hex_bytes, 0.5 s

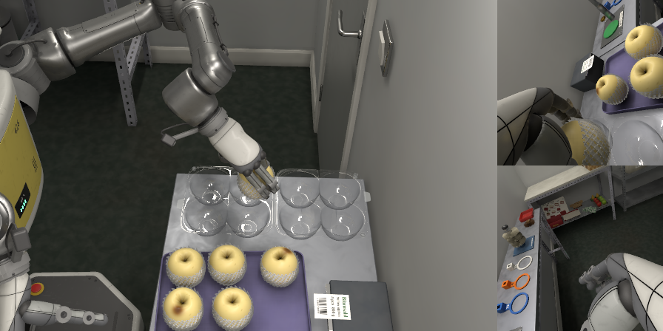R -232 751 359, 76 64 -11, -43 36 -83, 104, tips 9 -10 133, 25 112 135, 7 113 135, -11 113 131. L 14 878 817, 33 92 22, -67 6 74, 71, tips 11 -7 134, 26 -94 136, 7 -95 136, -11 -47 60. Base. Camera 1023, 0 71 70, 100 0 0

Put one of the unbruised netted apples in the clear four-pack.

7FE7FC7FD8008008000008008008008008008008008008008008008006A3ACE92B7EB8097DE73E800800800800800800800800800800800800800800800
